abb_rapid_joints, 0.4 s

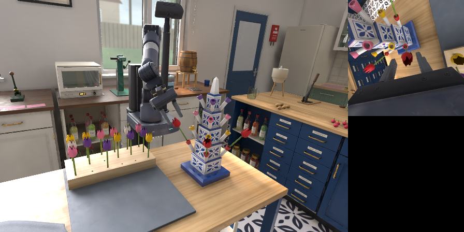R joints 26 22 90 36 61 -37, 514 -93 244, 38 39 -84, 0 -91 -42, 52. Torso joints 584. Base. Camera 1230 -529 553, -81 49 -34, 50 86 5
MoveAbsJ [26.1,22.3,90.1,36.3,61.3,-37.4], vmax, fine, tool0;
g_MoveTo 51.9;
Set_torso [583.6];
Set_base [0.0,0.0,0.0];

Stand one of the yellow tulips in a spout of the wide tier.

MoveAbsJ [31.5,17.6,93.8,33.1,56.2,-44.0], vmax, fine, tool0;
g_MoveTo 44.9;
Set_base [0.1,-0.1,0.0];
